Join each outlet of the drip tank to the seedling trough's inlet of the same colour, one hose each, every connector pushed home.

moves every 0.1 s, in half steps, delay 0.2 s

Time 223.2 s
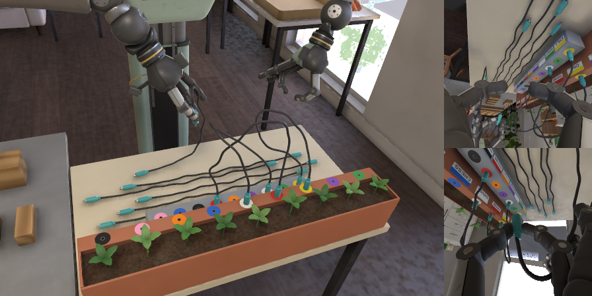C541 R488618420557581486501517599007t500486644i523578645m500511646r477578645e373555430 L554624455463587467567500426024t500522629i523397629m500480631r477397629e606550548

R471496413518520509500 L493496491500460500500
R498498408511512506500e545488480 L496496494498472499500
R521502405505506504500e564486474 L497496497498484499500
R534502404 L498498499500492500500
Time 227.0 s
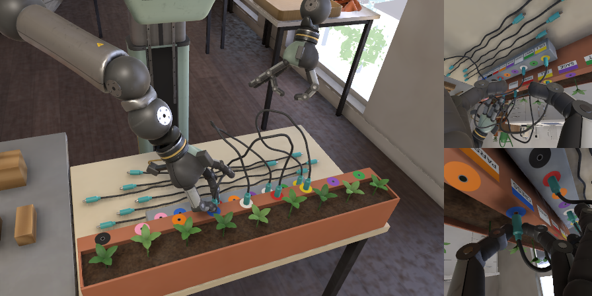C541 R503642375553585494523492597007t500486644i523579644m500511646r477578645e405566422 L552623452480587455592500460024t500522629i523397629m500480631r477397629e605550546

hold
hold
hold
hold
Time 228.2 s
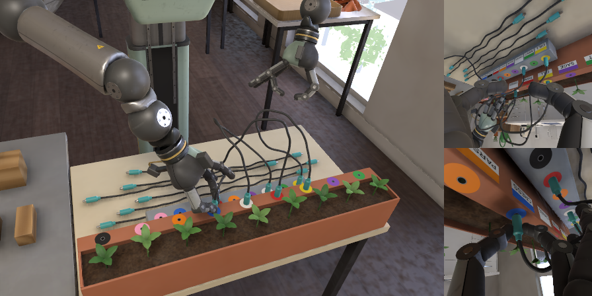C541 R503643375553584494522493597006t500487644i523580644m500511646r477578645e405566422 L552623452480587455592500460024t500522629i523397629m500480631r477397629e605550546

R497520501
hold
R497522503
hold
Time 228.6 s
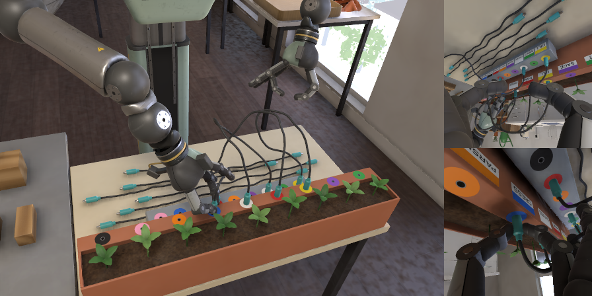C541 R503644375553584494522493597006t500487644i523580643m500511646r477578645e406567422 L552623452480587455592500460024t500522629i523397629m500480631r477397629e605550546

hold
hold
hold
R497508501m500459471
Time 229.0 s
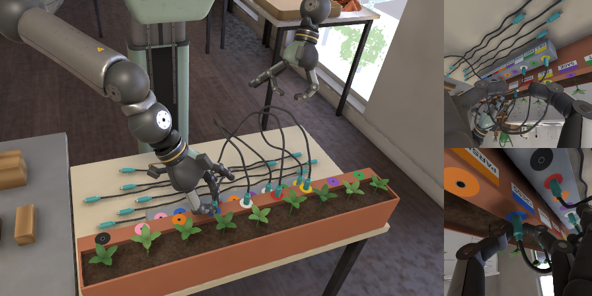C541 R503644375553584494522493597006t500487644i523580643m500511646r477578645e405567422 L552623452480587455592500460024t500522629i523397629m500480631r477397629e605550546

R497512501t500521489i500503499m500467479r500505497
R497508501t500506497i500511494m500487493r500514492
R497502503t500494501i500516490m500505500r500518489
R497498503t500492502i500514491m500507501r500518488
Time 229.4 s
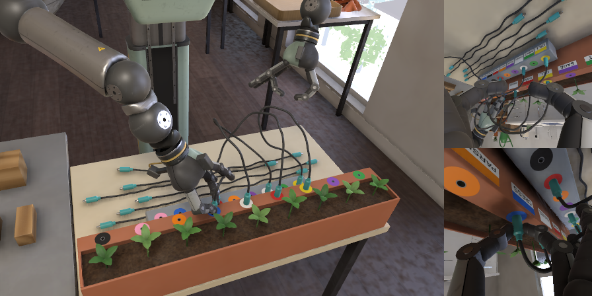C541 R503644375553585494522493597007t500487643i523581643m500511646r477578645e406567422 L552623452480587455592500460024t500522629i523397629m500480631r477397629e605550546

R497494503t500492501i500511492m500508501r500514490
R495488502t500494501i500507495r500508494
R492484504t500498500i500506495m500502500r500504497
R486478504
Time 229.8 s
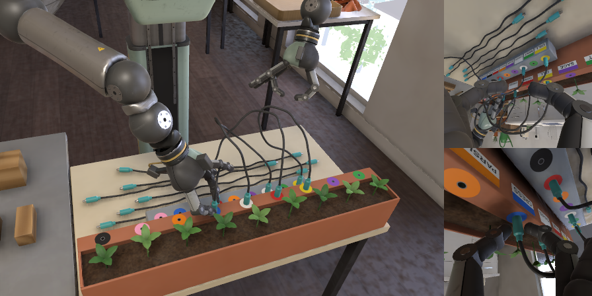C541 R503644375552585494523493597018t500481645i523596634m500517646r477599632e405566422 L552623451480587455592500460024t500522629i523397629m500480631r477397629e605550546

R480470503m500499500
R471458503
R466446507i500503498
R459436509i500504497
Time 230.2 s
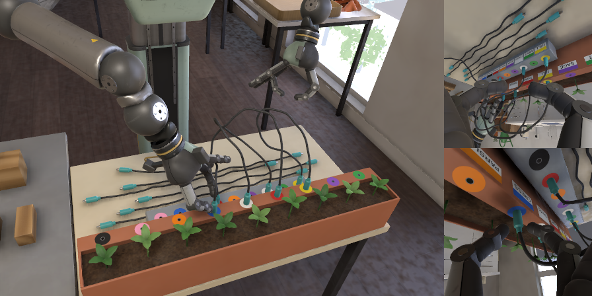C541 R500638375552585494523493597023t500479645i523600631m500519646r477603629e400563422 L552623452480587455592500460024t500522629i523397629m500480631r477397629e605550546

R455432507
R458434506
R460440505i500499500
R471452505i500499501
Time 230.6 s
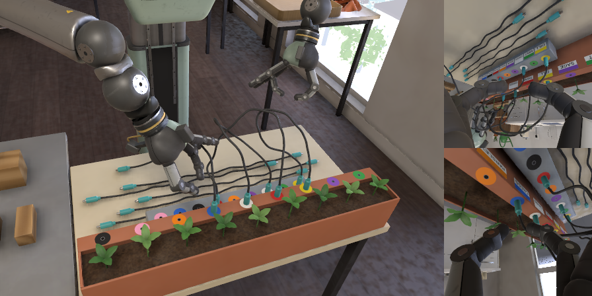C541 R492626376553585494523493597023t500479645i523603629m500519646r477603629e393558423 L552623452480587455592500460024t500522629i523397629m500480631r477397629e605550546

R482470504
R490486503
R495494502
hold
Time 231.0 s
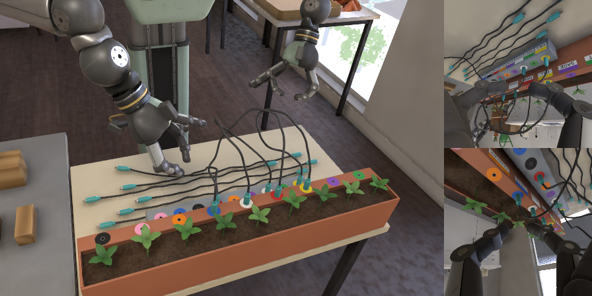C541 R486616377553585494523493597023t500479645i523603629m500519646r477603629e387554424 L552623452480587455592500460024t500522629i523397629m500480631r477397629e605550546

hold
R493498513
R486496527
R475494546e462498512
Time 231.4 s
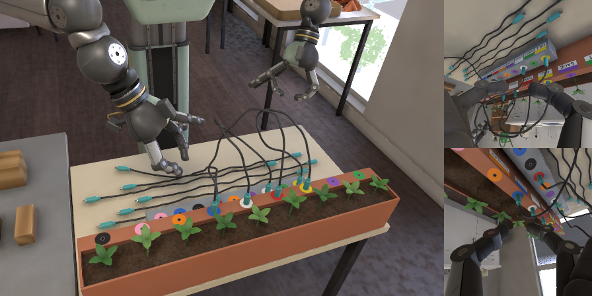C541 R485616377553585494523492597023t500479645i523603629m500519646r477603629e387554424 L552623452480587455592500460024t500522629i523397629m500480631r477397629e605550546

R465492562
R459490575
R454490581
R456492582
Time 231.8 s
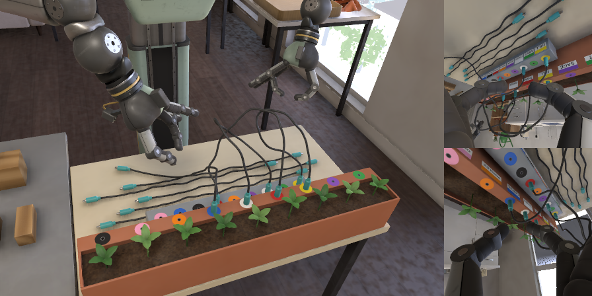C541 R481615386552585494523493597022t500479645i523603629m500519646r477603629e379554427 L552623452480587455592500460024t500522629i523397629m500480631r477397629e605550546

R456492582
R459492579500498500500
R465492568
R474494550e471496522
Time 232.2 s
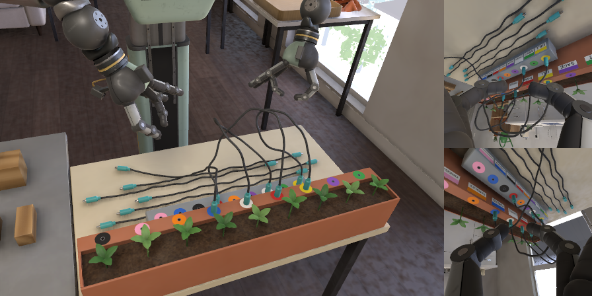C541 R471613403552585494523493597022t500479645i523603629m500519646r477603629e364555434 L552623452480587455592500460024t500522629i523397629m500480631r477397629e605550546

R482496532e480490514
R492498516e492494506
R498498506
hold
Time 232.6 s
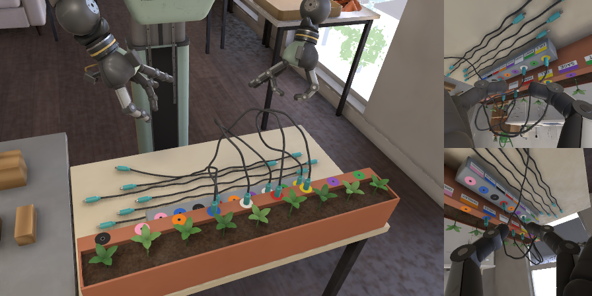C541 R465612415553585494522493597022t500479645i523603629m500519646r477603629e356554439 L552623452480587455592500460024t500522629i523397629m500480631r477397629e605550546

hold
hold
Lt500506506m500494506
Lt500520515m500478515
Lt500541518m500459517
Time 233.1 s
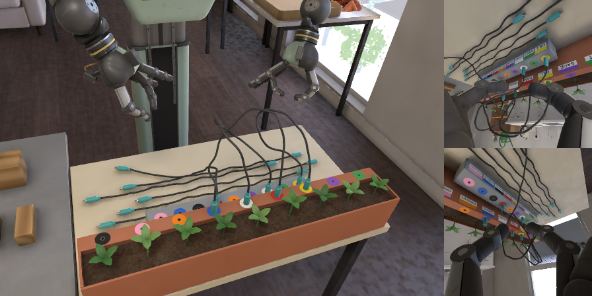C541 R465612415553585494522493597022t500479645i523603629m500519646r477603629e356554439 L552623452480587455592500460024t500522629i523397629m500480631r477397629e605550546

Lt500543512m500454510
Lt500536503m500467502
Lt500522498m500483498
Lt500511497
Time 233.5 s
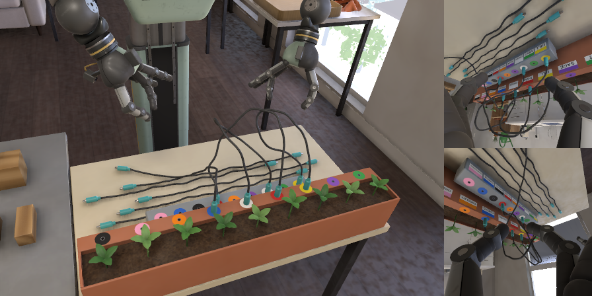C541 R465612415553585494522493597022t500479645i523603629m500519646r477603629e356554439 L552623452480587455592500460093t500554648i523397629m500443649r477397629e605550546

hold
hold
Rt500493503m500508503
Rt500478505m500526505
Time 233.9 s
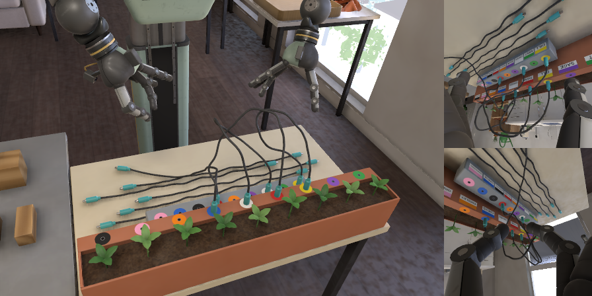C541 R465612415553585494522493597022t500479645i523603629m500519646r477603629e356554439 L552623452480587455592500460126t500575645i523397629m500427647r477397629e605550546

Rt500457503m500543502
Rt500455499m500546497
Rt500462495m500533495
Rt500477495
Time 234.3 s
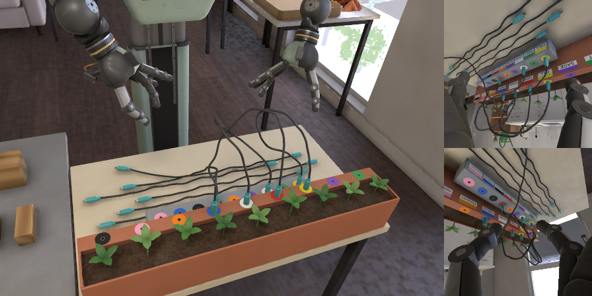C541 R465612415553585494522493597061t500462650i523603629m500541651r477603629e356554439 L552623452480587455592500460126t500575645i523397629m500426647r477397629e605550546

Rm500507498
Rt500494498
R497500503t500500499m500499500 Lt500498500m500501499
R487504506501498504500t500505500m500494500 L494498500501494504500t500494500m500505499
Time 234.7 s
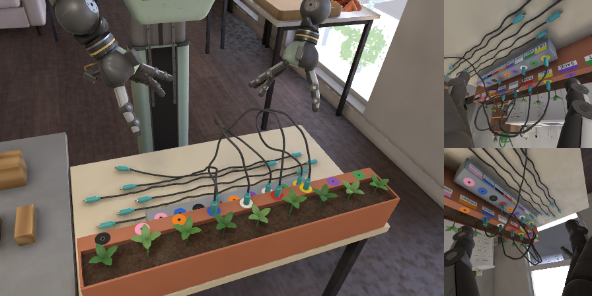C541 R465612415553585494522493597126t500426646i523603629m500573647r477603629e356554439 L552623452480587455592500460126t500575645i523397629m500426647r477397629e605550546

R476514508500494511500t500508500m500491500 L485496499503488510500t500491500m500508500
R457526514500490519500t500510500m500490500 L475494498507478515500t500490500m500510500
R440540521499486527500t500510499m500490499 L467492497510470520500t500490500m500510500
R430548524497484533500t500509499m500489499 L461492497510464525500t500491500m500511500
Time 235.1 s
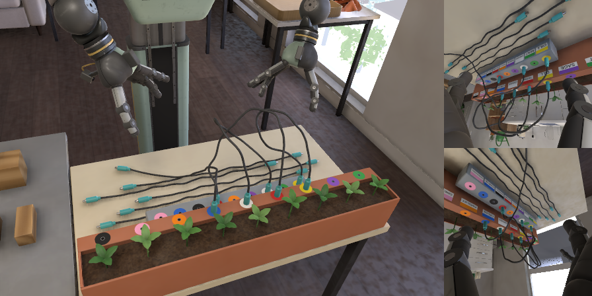C541 R462613416550587496520493598121t500429646i523603629m500568647r477603629e356554440 L551623451479587455593504464121t500570645i523397629m500431647r477397629e605550545

R430556524499484534500t500507500m500489500e511488493 L459490496512462527500t500493500m500511500
R438568519499484534500t500506500m500489500e517476487 L460490494513462530500t500494500m500511500
R449576512499484532500t500506500m500489500e531476479 L460490494513462530500t500494500m500511500
R461584508501486528500t500507500m500488495e539482473 L460492494512460527500t500493500m500511500
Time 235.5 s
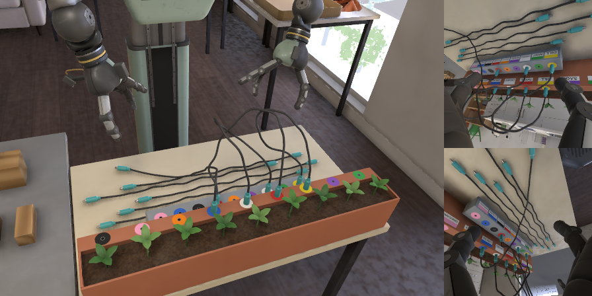C541 R446626421527596499509498600095t500441645i523603629m500553646r477603629e357551439 L541621450474586456596526494095t500559645i523397629m500446647r477397629e605549539

R467590503499488527500t500508499m500488490e547492468 L459490496512460527500t500492500m500512500
R471586503498488523500t500509499m500488486e547512470 L459490496512460527500t500492500m500512500
R478576503498490518500t500509498m500490488e536524475 L459490496511462529500t500491500m500512500
R486558504499494510500t500509495m500490493e529522483 L457490495511462529500t500491500m500512500
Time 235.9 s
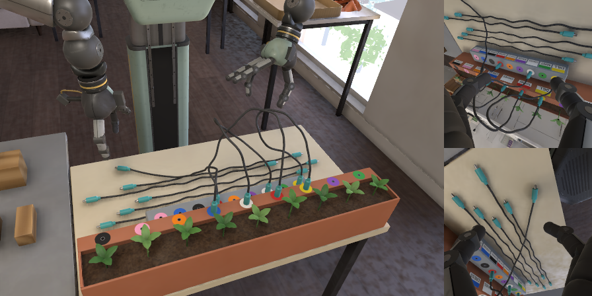C541 R437645421506600500498500600072t500448645i523603629m500538640r477603629e366550433 L533619448470584455586545525075t500552646i523397629m500459647r477397629e604549534

R492534504501498504500t500510492m500490497 L459490496512462527500t500491500m500512500
R495514502499500502500t500510489m500494500 L459492496512460527500t500492500m500511500
R499504502t500510488m500495500 L459492496513460530500t500491499m500506499
Rt500510491m500495500 L461490497512464527500t500490500m500504500
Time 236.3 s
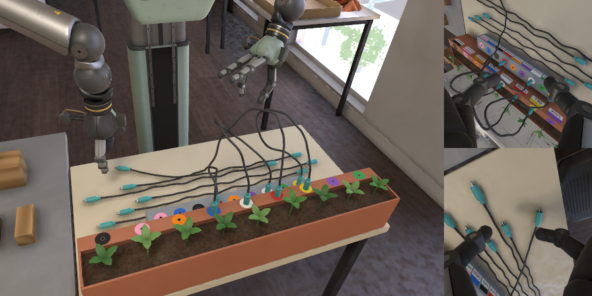C541 R434656422500600500495500600052t500457641i523603629m500527631r477603629e370553431 L525617446466581453567556548055t500544646i523397629m500471647r477397629e603549531

Rt500508495 L465492498509468522500t500489500e490496473
Rt500507499 L473494499507476517500t500488500
Rt500506500 L484494498504484512500t500497499m500505499
Rt500507501 L493496502502492507500t500488496i500502502m500519493r500502502
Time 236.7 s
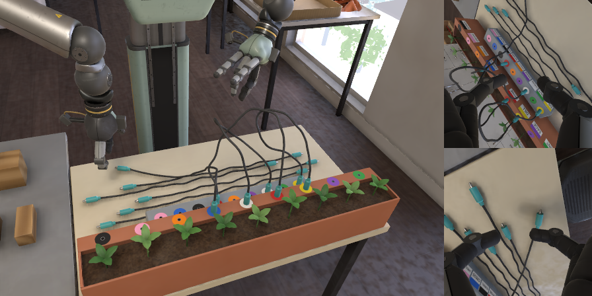C541 R434657422499600500495500600032t500471628i523603629m500521631r477603629e370554431 L516616445463578449536562570037t500533645i523397629m500478647r477397629e601550525

Rt500503499i500499501m500496498r500499501 Lt500497500i500500499m500499500r500501500
Rt500501500i500499500m500501500r500500499 Lt500496500m500495501
Rt500502500m500501500 Lt500499501m500490503r500499499
Rt500502499m500497499r500499500 Li500496496r500496496
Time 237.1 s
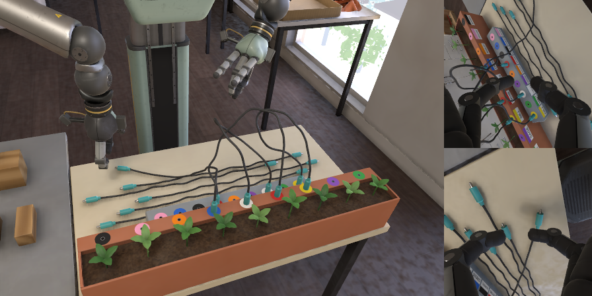C541 R434657421499600500495500600026t500476629i523603629m500519630r477603629e370554431 L514615445463577448529563572018t500525644i523399630m500489643r477398630e601550525

Rt500501500i500503497m500501501r500502498 Li500496496r500496496
Rt500501500i500502498r500502498 Li500496496r500496496
Rm500502501r500502498 Lr500498498
Rt500501500
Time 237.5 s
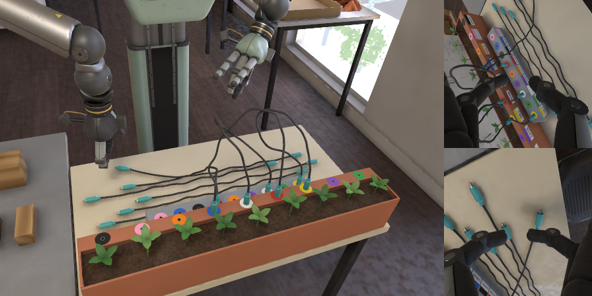C541 R434657421499600500495500600024t500477629i523598633m500519631r477598633e370554431 L514615445463577448529563572027t500524645i523401632m500479646r477400632e601550525

Ri500502498
Rr500502498 Li500496496
Rr500503497
R503500510500502500500
R507504524500506500500 Li500496496
R512512538500508500500r500505496
R516524550500512500500
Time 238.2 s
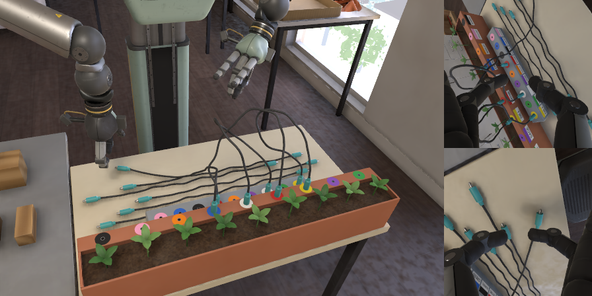C541 R435657422499600500495500600024t500478629i523596635m500520631r477595636e370554431 L514615445463577448529563572027t500524645i523401633m500479646r477401632e602550525

R515540548500512500500 Li500496496
R510556533500508500500r500504496
R504556518500504500500r500504497
R500542506
